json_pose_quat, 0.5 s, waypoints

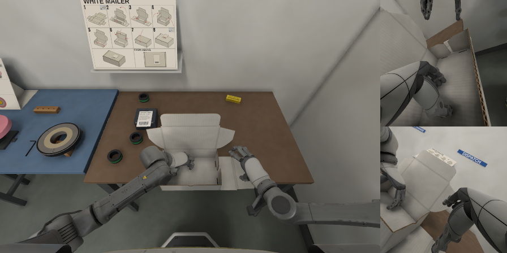R 435 -194 139, 55 20 -81, 76 27 59, 104, tips 9 -10 133, 24 108 136, 7 112 136, -11 113 132. L 461 34 19, 1 -2 -100, -50 86 -2, 61, tips 12 -12 134, 25 -89 135, 6 -89 135, -11 -89 131. Base. Head 0 52. Camera 128 -2 781, 62 0 -78, 0 -100 0
{"right": {"position": [0.435, -0.194, 0.139], "rotation": [0.176, 0.547, 0.779, 0.253], "gripper": 0.104, "thumb": [0.009, -0.010, 0.133], "index": [0.024, 0.108, 0.136], "middle": [0.007, 0.112, 0.136], "ring": [-0.011, 0.113, 0.132]}, "left": {"position": [0.461, 0.034, 0.019], "rotation": [0.000, 0.260, -0.965, 0.011], "gripper": 0.061, "thumb": [0.012, -0.012, 0.134], "index": [0.025, -0.089, 0.135], "middle": [0.006, -0.089, 0.135], "ring": [-0.011, -0.089, 0.131]}, "base": [0.000, 0.000, 0.000], "head": [0.000, 0.899]}

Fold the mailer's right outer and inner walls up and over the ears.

{"right": {"position": [0.436, -0.194, 0.138], "rotation": [0.176, 0.547, 0.778, 0.253], "gripper": 0.103, "thumb": [0.009, -0.009, 0.133], "index": [0.025, 0.112, 0.135]}, "left": {"position": [0.460, 0.036, 0.004], "rotation": [0.000, 0.260, -0.966, 0.013], "gripper": 0.058, "thumb": [0.013, -0.015, 0.134], "middle": [0.007, -0.089, 0.136]}, "head": [-0.001, 0.899]}
